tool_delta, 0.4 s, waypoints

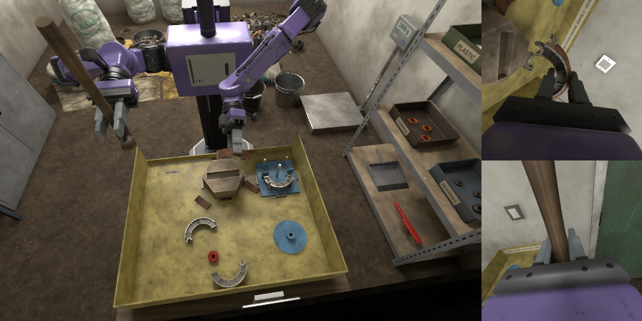R -281 376 334, 14 14 -98, -99 0 -14, 26. L -15 572 420, 5 34 -94, 36 -89 -30, 29. Base. Camera 756, 0 83 56, 100 0 0

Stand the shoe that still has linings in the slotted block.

R501500499500500500491 L478445517476505537471 B500500500
